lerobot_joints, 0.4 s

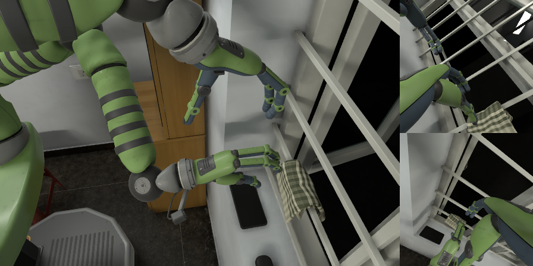R joints -27 23 -8 78 -32 52 28, 695 -134 1280, 0 0 -100, 100 0 0, 118, tips 15 -28 141, 23 110 144, 6 110 144. L joints -17 66 27 91 19 -83 -52, 779 -152 1095, 89 -1 -46, -46 1 -89, 57, tips 15 -5 146, 23 -77 144, 6 -77 144. Torso joints 506. Camera 606 -461 1620, 8 65 -76, 99 -15 -3
{"right_j1.pos": -27.4, "right_j2.pos": 23.3, "right_j3.pos": -8.2, "right_j4.pos": 78.0, "right_j5.pos": -32.0, "right_j6.pos": 52.1, "right_j7.pos": 27.8, "right_grip.pos": 100, "right_thumb_x.pos": 15.1, "right_thumb_y.pos": -27.7, "right_thumb_z.pos": 140.8, "right_index_x.pos": 23.2, "right_index_y.pos": 110.2, "right_index_z.pos": 143.8, "right_middle_x.pos": 6.2, "right_middle_y.pos": 110.4, "right_middle_z.pos": 143.8, "left_j1.pos": -16.8, "left_j2.pos": 65.8, "left_j3.pos": 27.2, "left_j4.pos": 90.7, "left_j5.pos": 18.5, "left_j6.pos": -83.4, "left_j7.pos": -52.3, "left_grip.pos": 49, "left_thumb_x.pos": 14.6, "left_thumb_y.pos": -4.6, "left_thumb_z.pos": 145.7, "left_index_x.pos": 23.0, "left_index_y.pos": -76.9, "left_index_z.pos": 143.8, "left_middle_x.pos": 5.9, "left_middle_y.pos": -77.0, "left_middle_z.pos": 143.8, "t1.pos": 505.9}

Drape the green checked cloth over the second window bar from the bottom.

{"right_j1.pos": -27.4, "right_j2.pos": 23.3, "right_j3.pos": -8.2, "right_j4.pos": 78.0, "right_j5.pos": -32.0, "right_j6.pos": 52.2, "right_j7.pos": 27.8, "right_grip.pos": 100, "right_thumb_x.pos": 15.1, "right_thumb_y.pos": -27.7, "right_thumb_z.pos": 140.8, "right_index_x.pos": 23.2, "right_index_y.pos": 110.1, "right_index_z.pos": 143.8, "right_middle_x.pos": 6.2, "right_middle_y.pos": 110.4, "right_middle_z.pos": 143.8, "left_j1.pos": -17.3, "left_j2.pos": 64.7, "left_j3.pos": 28.1, "left_j4.pos": 99.5, "left_j5.pos": 19.6, "left_j6.pos": -91.4, "left_j7.pos": -50.8, "left_grip.pos": 49, "left_thumb_x.pos": 14.7, "left_thumb_y.pos": -4.1, "left_thumb_z.pos": 145.6, "left_index_x.pos": 23.0, "left_index_y.pos": -77.1, "left_index_z.pos": 143.8, "left_middle_x.pos": 5.9, "left_middle_y.pos": -77.2, "left_middle_z.pos": 143.8, "t1.pos": 505.7}
